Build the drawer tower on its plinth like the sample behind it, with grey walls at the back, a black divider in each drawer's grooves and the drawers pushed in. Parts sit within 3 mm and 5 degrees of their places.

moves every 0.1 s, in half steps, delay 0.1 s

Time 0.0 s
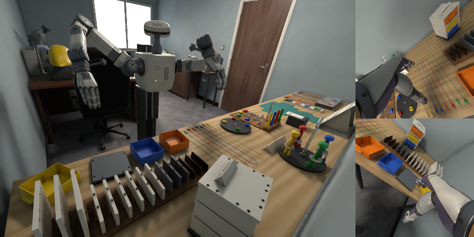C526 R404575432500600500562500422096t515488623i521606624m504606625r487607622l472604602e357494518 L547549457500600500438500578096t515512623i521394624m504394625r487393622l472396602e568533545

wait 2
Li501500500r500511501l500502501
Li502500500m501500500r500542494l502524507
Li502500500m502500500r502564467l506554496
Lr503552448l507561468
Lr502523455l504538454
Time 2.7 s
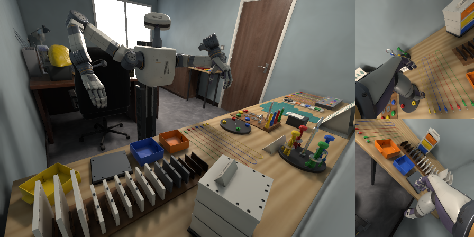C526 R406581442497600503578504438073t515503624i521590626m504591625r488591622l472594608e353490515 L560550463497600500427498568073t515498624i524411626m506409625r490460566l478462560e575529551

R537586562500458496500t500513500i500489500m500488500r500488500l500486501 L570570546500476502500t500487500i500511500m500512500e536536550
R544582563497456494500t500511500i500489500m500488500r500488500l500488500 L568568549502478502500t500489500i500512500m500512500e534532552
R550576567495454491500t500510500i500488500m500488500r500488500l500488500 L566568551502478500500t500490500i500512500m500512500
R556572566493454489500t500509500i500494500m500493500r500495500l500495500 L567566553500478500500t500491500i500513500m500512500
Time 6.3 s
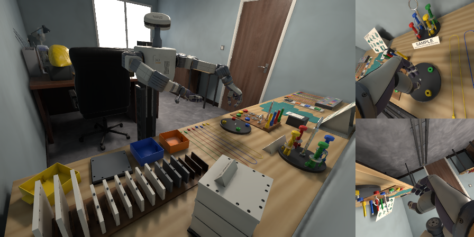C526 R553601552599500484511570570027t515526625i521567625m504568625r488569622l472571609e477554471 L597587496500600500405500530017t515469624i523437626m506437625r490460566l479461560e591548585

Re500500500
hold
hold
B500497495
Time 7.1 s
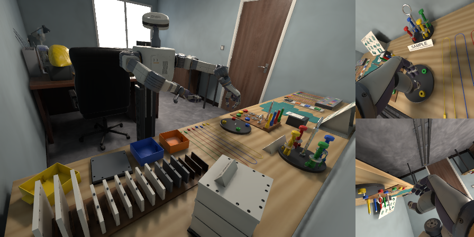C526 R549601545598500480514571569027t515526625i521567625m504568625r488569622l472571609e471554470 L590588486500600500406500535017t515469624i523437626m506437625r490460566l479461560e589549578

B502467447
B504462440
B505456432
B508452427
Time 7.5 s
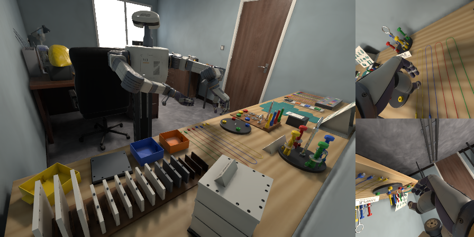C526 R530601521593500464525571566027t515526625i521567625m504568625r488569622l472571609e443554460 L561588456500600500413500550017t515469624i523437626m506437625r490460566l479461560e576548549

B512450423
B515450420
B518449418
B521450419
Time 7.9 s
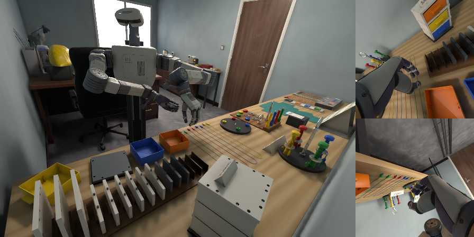C526 R498601487583500444540571558027t515526625i521567625m504568625r488569622l472571609e401554449 L514588417500600500427500568017t515469624i523437626m506437625r490460566l479461560e550548506

B524452419
B525455421
B526460426
B527465431
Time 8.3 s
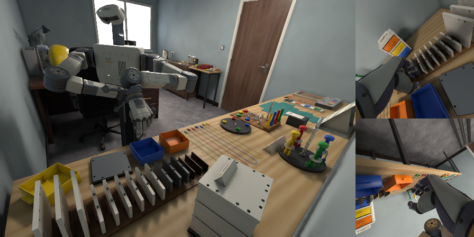C526 R461601457567500426553571547027t515526625i521567625m504568625r488569622l472571609e357554443 L460588385500600501445500584017t515469624i523437626m506437625r490460566l479461560e516548464

B525470437
B523474444
B521480452
B517485461
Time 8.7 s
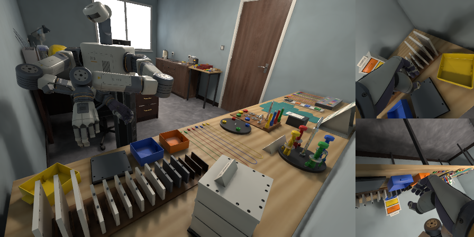C526 R432601438553500415560571537027t515526625i521567625m504568625r488569622l472571609e325554444 L418587368500600500461500592017t515469624i523437626m506437625r490460566l479461560e485548434

B512489472
B508493482
hold
hold
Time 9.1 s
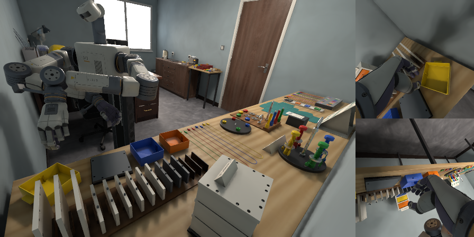C526 R420601431546500411563571533027t515526625i521567625m504568625r488569622l472571609e311554445 L400587362500600500468500595017t515469624i523437626m506437625r490460566l479461560e469548421

hold
L504490498500492500500 B500500499
L503484494500484500500
L505492489500476500500
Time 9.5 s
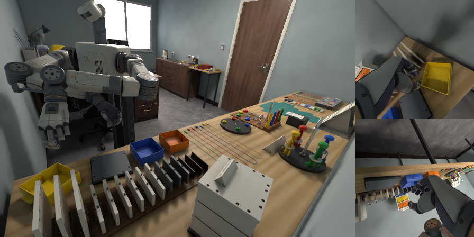C526 R421601432546500411563571532027t515526625i521567625m504568625r488569622l472571609e311554445 L401586362500600500465500593017t515469624i523437626m506437625r490460566l479461560e469548420

L511508489500468500500
L515522488500464500500
L513528486500464500500
L511530487500464498500
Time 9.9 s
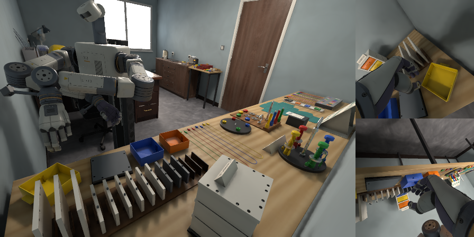C526 R420601432546500411563571532027t515526625i521567625m504568625r488569622l472571609e311554445 L403588360500600500444500583017t515469624i523437626m506437625r490460566l479461560e464549419

L509532487500464498500
L511536489500464500500
L513538488500464500500e473514495
L513540486500464500500e473510495
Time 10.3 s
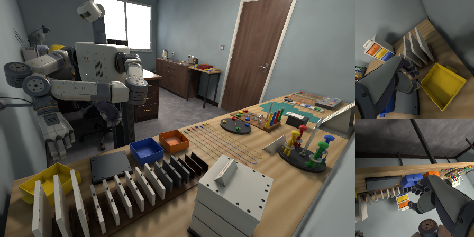C526 R420601432546500411563571532027t515526625i521567625m504568625r488569622l472571609e311554445 L405595357500600500425500566017t515469624i523437626m506437625r490460566l479461560e458553417

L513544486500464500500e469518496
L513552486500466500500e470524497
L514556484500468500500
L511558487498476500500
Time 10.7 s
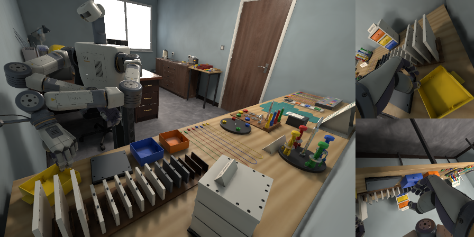C526 R420601432546500411563571532027t515526625i521567625m504568625r488569622l472571609e311554445 L408605354500600500411500545017t515469624i523437626m506437625r490460566l479461560e452556416

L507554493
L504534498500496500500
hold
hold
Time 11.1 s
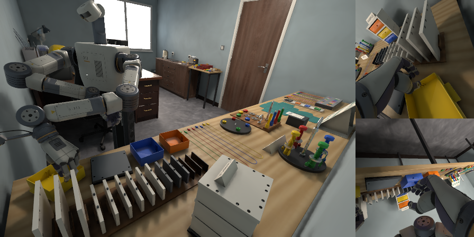C526 R420601432546500411563571532027t515526625i521567625m504568625r488569622l472571609e311554445 L410614353500600500407500537017t515469624i523437626m506437625r490460566l479461560e449561417

hold
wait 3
L504486520
L509478539500498500500
L513494543
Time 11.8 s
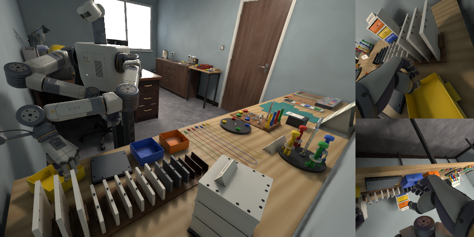C526 R420601431546500411563571532027t515526625i521567625m504568625r488569622l472571609e311554445 L410613354500600500407500537017t515469624i523437626m506437625r490460566l479461560e450561417

L510516535
L506518519
L501508506
hold
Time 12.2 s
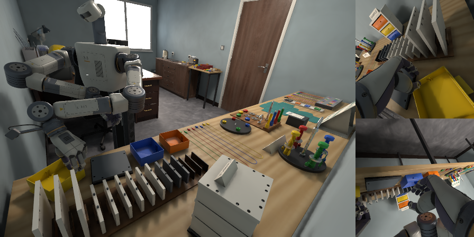C526 R420601432546500411563571532027t515526625i521567625m504568625r488569622l472571609e311554445 L412614361500600500407500536017t515469624i523437626m506437625r490460566l479461560e455563419

hold
hold
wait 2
L498514498
L498526498498500498500
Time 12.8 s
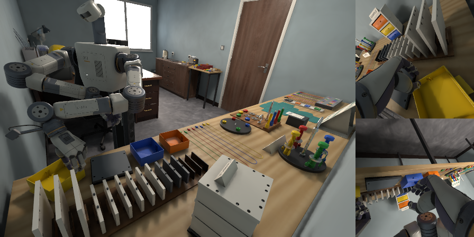C526 R420601432546500411563571532027t515526625i521567625m504568625r488569622l472571609e311554445 L412614361500600500407500536017t515469624i523437626m506437625r490460566l479461560e455563419

L498534498
L500532498e496504500
L500522500e498502500
hold
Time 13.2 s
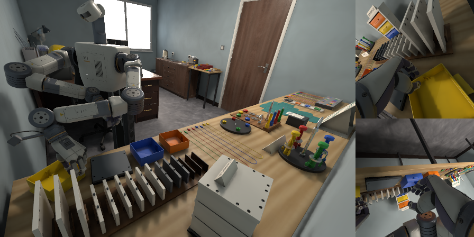C526 R420601432546500411563571532027t515526625i521567625m504568625r488569622l472571609e311554445 L411620361500600499407501536017t515469624i523437626m506437625r490460566l479461560e454565419

hold
hold
Lt500495500i500506500m500505500
hold
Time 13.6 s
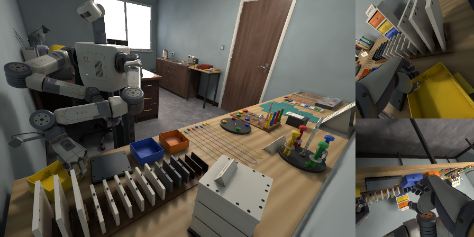C526 R420601432546500411563571532027t515526625i521567625m504568625r488569622l472571609e311554445 L411621361500600499407501536017t515469624i523437626m506437625r490460566l479461560e454565419

Lt500495500i500507499m500505500
Lt500495500i500507499m500505500
Lt500496500i500506500m500505500
Lt500496500i500505500m500505500
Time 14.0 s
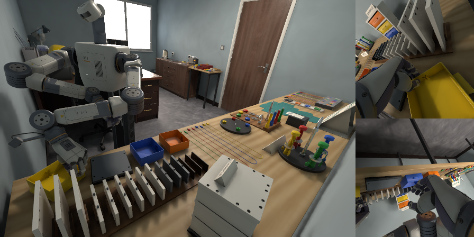C526 R420601432546500411563571532027t515526625i521567625m504568625r488569622l472571609e311554445 L411621361500600499407501536003t515463624i524446625m506444625r490460566l479461560e454565419

Lt500499499i500501499m500501499
Lt501489496i499505497m500503497r500500498l500500499
Lt502480492i498509496m500507496r500500497l500500497
Lt503475489i497512495m499510495l501500497
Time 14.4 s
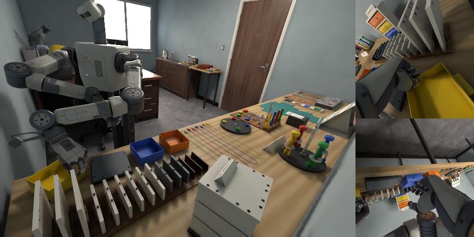C526 R420601432546500411563571532027t515526625i521567625m504568625r488569622l472571609e311554445 L411621361500600499407501536000t515461624i524447625m506447624r490460565l479461559e454565419

Lr500500497
L498498498500502500500i496513495m499511495r500500497l501499498
L497498492500512500500l501500498
L494496487500522500500i497513494r500500497l500500498
L492496481500532500500m499510495l500500498
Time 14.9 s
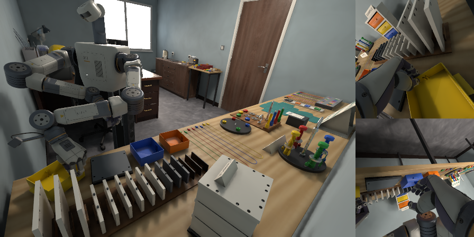C526 R420601432546500411563571532027t515526625i521567625m504568625r488569622l472571609e311554445 L411621360500600499408501539000t515460624i523448626m506448625r490460561l479460555e454565419

L487496477500538500500
L485498478500540500500i496511495r500499497l500499498
L485500478500540500500
L483500478500540502500
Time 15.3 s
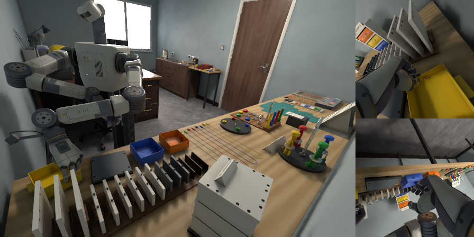C526 R420601432546500411563571532027t515526625i521567625m504568625r488569622l472571609e311554445 L409620356501600499421501561000t516460624i525449625m507448625r490460559l479460553e456564419

L482498480500540502500r499499499l500499499
L482498482500540500500e514488500
L484500482500540500500e514486500
L482500482500540500500r500499499l500499499
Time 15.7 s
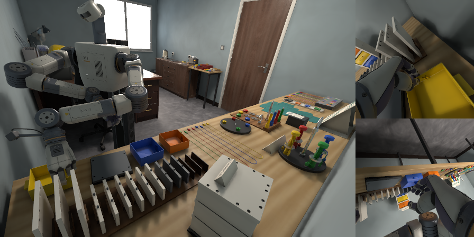C526 R420601432546500411563571532027t515526625i521567625m504568625r488569622l472571609e311554445 L405620352500600500442500581000t516460624i524448625m507448625r490459557l478459552e459562420

L482500484500542502500
L482500486498542502500
L482498486498540500500
L481500488500540500500
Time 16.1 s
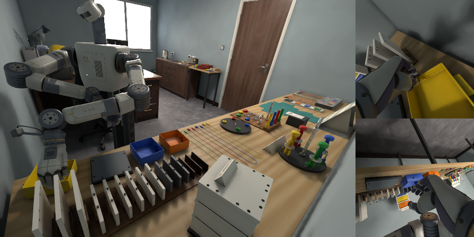C526 R420601432546500411563571532027t515526625i521567625m504568625r488569622l472571609e311554445 L401620348500600500469500595000t516460624i524448625m507448625r490458556l478458551e462561420

L481500488500540500500
L481500492500540502500
L479498494500540502500e510488501
L479498494500540500500
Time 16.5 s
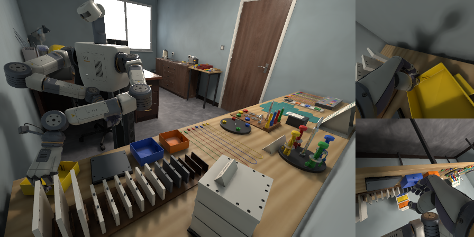C526 R420601432546500411563571532027t515526625i521567625m504568625r488569622l472571609e311554445 L397620346500600500497500600000t516460624i524448625m507448625r490458556l478458551e463560421

L477498495500540500500
L478500499500540500500
L478500499500540502500
L478500501500540502500
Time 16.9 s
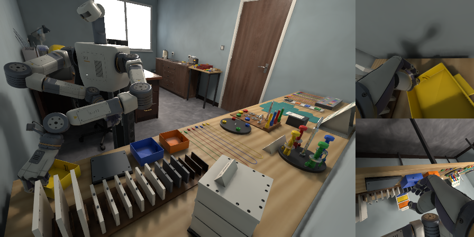C526 R420601432546500411563571532027t515526625i521567625m504568625r488569622l472571609e311554445 L392620345500600500526500597000t516460624i524448625m507448625r490458556l478458551e463559420

L478498503500540500500
L478498505500540500500
L478498505500540500500
L479502507500542500500
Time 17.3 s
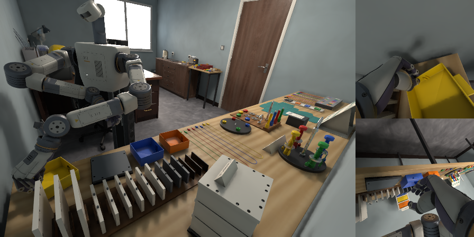C526 R420601432546500411563571532027t515526625i521567625m504568625r488569622l472571609e311554445 L388620345500600500552500585000t516460624i524448625m507448625r490458556l478458551e463559420

L481502508500540500500
L485502508500534500500
L487502508500528502500
L493502505500516502500
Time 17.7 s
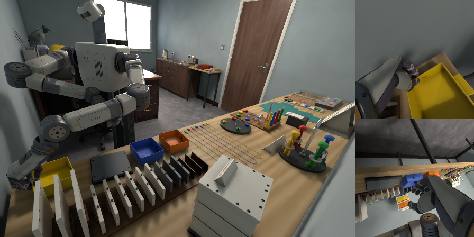C526 R420601432546500411563571532027t515526625i521567625m504568625r488569622l472571609e311554445 L384621347500600500574500568000t516460624i524448625m507448625r490458556l478458551e460560419

L498502502500506500500
hold
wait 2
Lt502488496i498506498m499505498
Lt501500500i500501500m500501500
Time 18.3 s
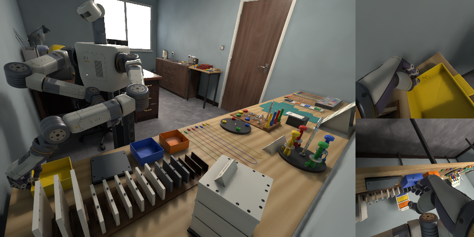C526 R420601432546500411563571532027t515526625i521567625m504568625r488569622l472571609e311554445 L383621348499600500578501562000t516460624i524448625m507448625r490458556l478458551e459561419

Lt500502500i500498500m500498500
Lt500504500i500495500m500496500
Lt500505499i501492499m500492499r500501502l500501501
Lt499505500i500493500m500493500r500503503l501502505
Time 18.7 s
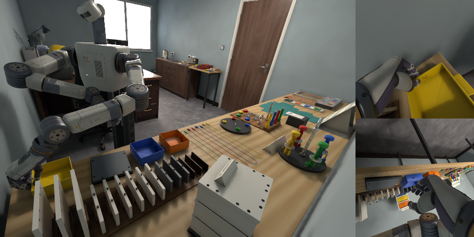C526 R420601432546500411563571532027t515526625i521567625m504568625r488569622l472571609e311554445 L383621348499600500578501562003t516463624i524446625m507446625r490458556l478458551e459561419

Lt499503500m500496500r500501506l500501503
Lr500501504l501502505
Lr500500503l500500503
Lr500500502
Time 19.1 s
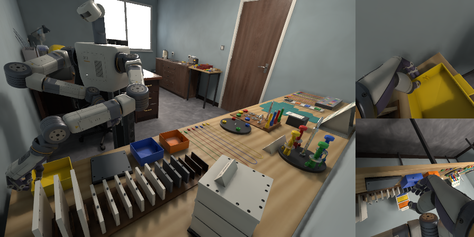C526 R420601432546500411563571532027t515526625i521567625m504568625r488569622l472571609e311554445 L383621348499600500578501562014t515468624i524439625m507439625r490460561l478460555e459561419

L500488500r500500502l500500502e504486498
L500464500r500500502
L514444502r500500502
L540438512r500500502l501500501
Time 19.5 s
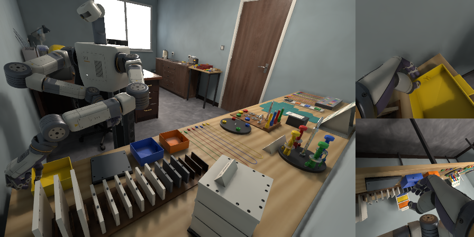C526 R420601431546500411563571532027t515526625i521567625m504568625r488569622l472571609e311554445 L383618348499600500578501562014t515468624i524439625m507439625r490460564l478460558e460558419

L569446520
L592460528l500501501
L604472530500502500500l500501501
L608482532
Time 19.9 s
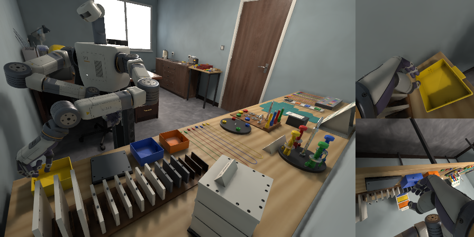C526 R420601432546500411563571532027t515526625i521567625m504568625r488569622l472571609e311554445 L395607351499600500578501562014t515468624i524439625m507439625r490460566l479460559e473553423

L606488532e581482553
L608490532
L608490532
L609494534502502500500
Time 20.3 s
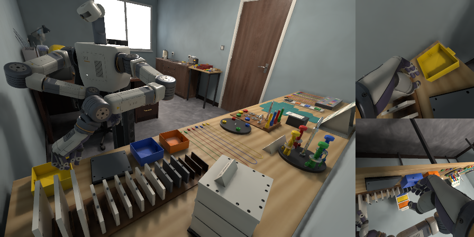C526 R420601432546500411563571532027t515526625i521567625m504568625r488569622l472571609e311554445 L418603358499600499579501561014t515468624i524439625m507439625r490460566l479461560e490550434

L606494532
L608498532
L608498532
L608500532
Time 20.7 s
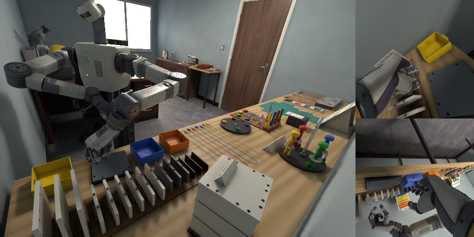C526 R420601432546500411563571532027t515526625i521567625m504568625r488569622l472571609e311554445 L440602364499600500579501561014t515468624i524439625m507439625r490460566l479461560e503548447

L608500532
L608502532500502498500
L608502532
L606504530502502500500
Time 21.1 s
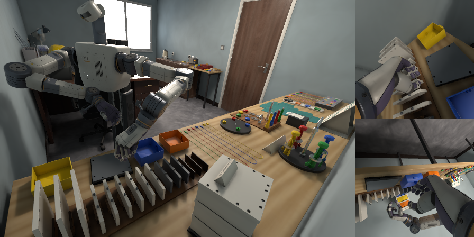C526 R420601432546500411563571532027t515526625i521567625m504568625r488569622l472571609e311554445 L463602371500600499580501560014t515468624i524439625m507439625r490460566l479461560e511544460

L608504532
L608506532
L608508532
L608510532
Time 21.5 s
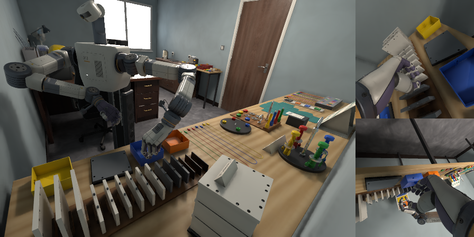C526 R420601432546500411563571532027t515526625i521567625m504568625r488569622l472571609e311554445 L486603378500600500580500560014t515468624i524439625m507439625r490460566l479461560e515540469

L606512532
L606512530500502500500
L606518530
L606522530
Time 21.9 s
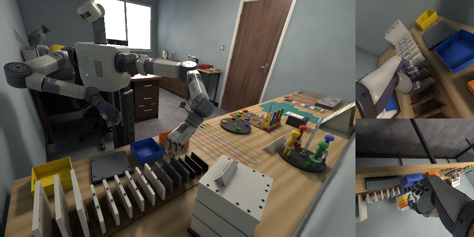C526 R420601432546500411563571532027t515526625i521567625m504568625r488569622l472571609e311554445 L508605384499600500580500559014t515468624i524439625m507439625r490460566l479461560e516538473

L590530528
L561540519
L533536508500500498500
L512520503
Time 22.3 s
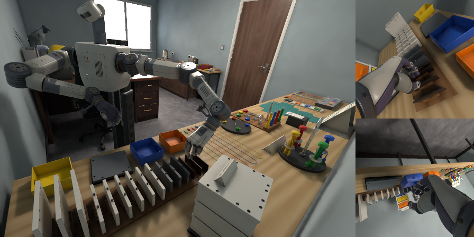C526 R420601432546500411563571532027t515526625i521567625m504568625r488569622l472571609e311554445 L526611390499600500581501559014t515468624i524439625m507439625r490460566l479461560e516540471

hold
hold
hold
hold
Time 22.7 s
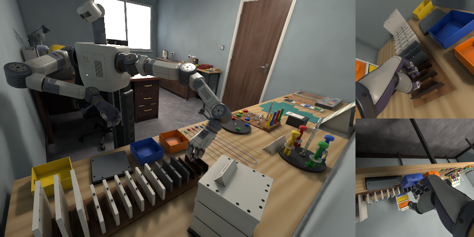C526 R420601432546500411563571532027t515526625i521567625m504568625r488569622l472571609e311554445 L528614390500600500581500559014t515468624i524439625m507439625r490460566l479461560e515541470

hold
hold
L498510498
L496524498
L496532498
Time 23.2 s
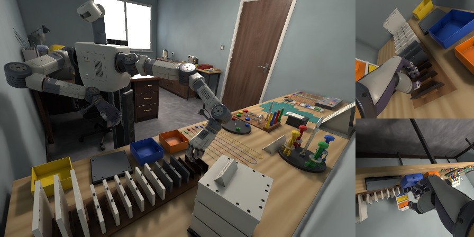C526 R420601432546500411563571532027t515526625i521567625m504568625r488569622l472571609e311554445 L528615390500600500581500559014t515468624i524439625m507439625r490460566l479461560e515541470

L498532498
L500520500
L500508502
hold
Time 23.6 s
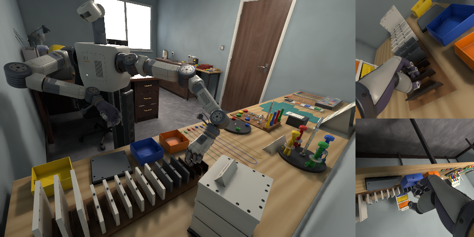C526 R420601432546500411563571532027t515526625i521567625m504568625r488569622l472571609e311554445 L527620390500600500581500559014t515468624i524439625m507439625r490460566l479461560e515543468

hold
Lt500496500i500505500m500504500
hold
Lt500496500i500506500m500504500
Lt500496500i500506500m500504500
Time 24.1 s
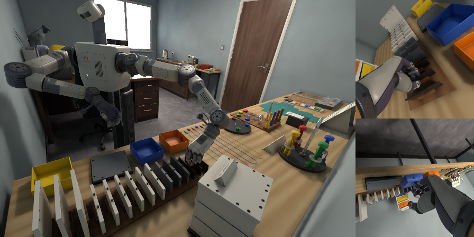C526 R420601432546500411563571532027t515526625i521567625m504568625r488569622l472571609e311554445 L527620390500600500581500559008t515465624i524442626m507442625r490460566l479461560e515543468

Lt500496500i500506500m500504500
Lt500496500m500505500
Lt500499500i499503499m499500500
Lt501492497i498505497m499502498r500499499l500500499
